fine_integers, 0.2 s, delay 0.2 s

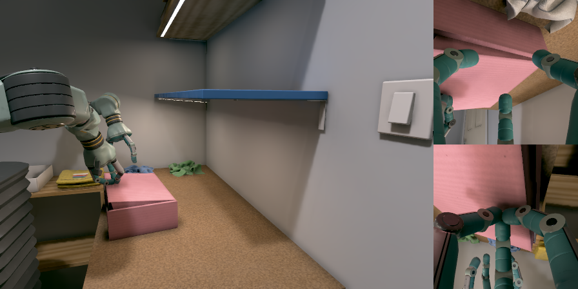R 452 116 119, 24 43 -87, -88 47 -1, 2, tips 0 -13 145, 7 1 143, -8 0 144. L 488 288 142, 30 -30 -91, 45 88 -14, 66, tips 0 41 147, 36 -21 146, -35 -21 146. Base. Camera 584 -784 385, 23 96 -17, 97 -23 1
45245,11606,11916,-13729,22964,3540,220,0,-1278,14481,658,51,14295,-792,46,14438,48804,28834,14190,5974,26849,-3221,6612,0,4096,14654,3594,-2080,14638,-3502,-2072,14621,0,0,0

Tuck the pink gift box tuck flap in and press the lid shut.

45043,11544,10920,-13717,22965,3541,819,0,736,13263,-1470,-1177,12460,1605,-1270,12400,48786,29174,15207,6096,27175,-2770,6639,0,4035,14658,3555,-2071,14633,-3500,-2083,14614,6,-2,-1
